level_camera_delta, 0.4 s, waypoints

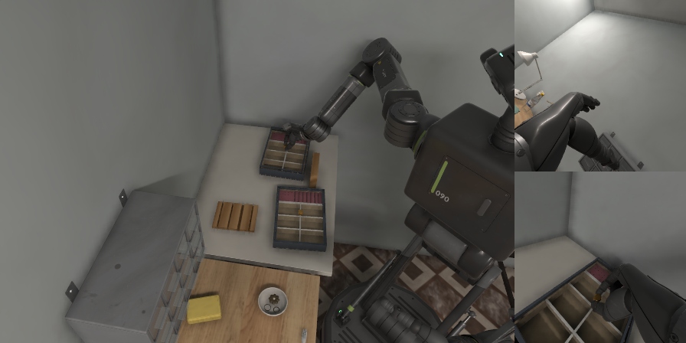R 112 1017 1130, -33 94 4, -12 -8 99, 3, tips 16 34 124, 16 59 126, 7 45 63, -10 42 56, -22 42 51. L 189 595 241, -85 -15 50, 42 36 83, 96, tips 15 12 123, 21 -106 124, 4 -106 125, -13 -107 122, -28 -104 102. Camera 1075, 0 72 70, 100 0 0

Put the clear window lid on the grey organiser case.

R504501495500500499497t502514495i502486494m500500500r500500500l500500500 L500500500500500500500
